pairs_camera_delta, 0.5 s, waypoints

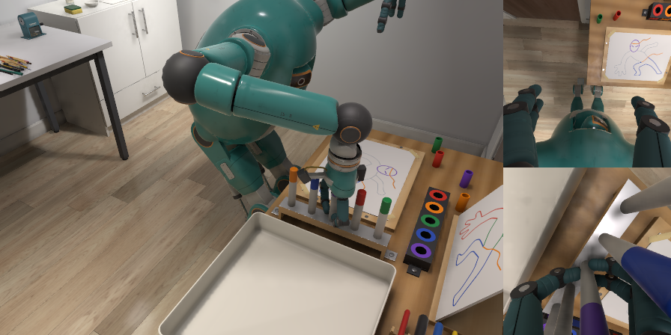R 172 101 812, 1 75 66, -9 -65 75, 7, tips 0 -15 130, 12 10 131, -12 9 131. L 357 -386 997, 1 80 60, -51 52 -68, 126, tips 0 75 145, 12 -74 147, -12 -74 147. Base. Camera 1424, -1 -80 -60

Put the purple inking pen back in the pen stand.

R: position x=+0 y=+0 z=+0 rotation rx=-0.1 ry=+0.1 rz=-0.1 grip=+17 thumb thumb_x=+0 thumb_y=-9 thumb_z=+0 index index_x=+0 index_y=+11 index_z=-1 middle middle_x=+0 middle_y=+12 middle_z=-1 | L: position x=+0 y=+0 z=+0 rotation rx=+0.0 ry=+0.0 rz=+0.0 | base forward=+0 left=+0 turn_left=+0.0
